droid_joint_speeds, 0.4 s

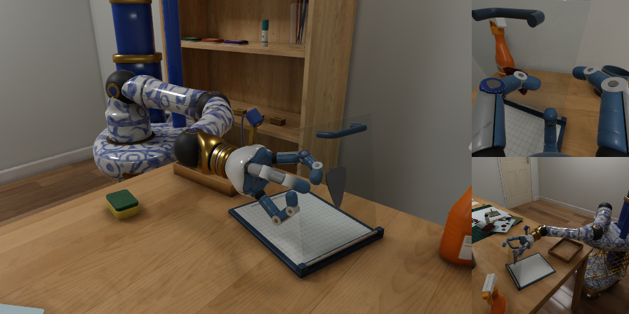R joints -66 95 -93 78 2 -60 -151, 723 445 119, 67 74 -3, 67 -61 -42, 43, tips 0 -24 134, 39 23 146, -16 10 108. Torso joints 336. Camera 1153 320 362, -92 3 -39, 4 100 -1

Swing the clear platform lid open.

[0.15, -0.02, 0.22, -0.27, 0.05, -0.09, 0.24, 0.69, 0.000, 0.000, 0.000, 0.000, 0.000, 0.000, 0.000, 0.000, 0.000, 0.000]
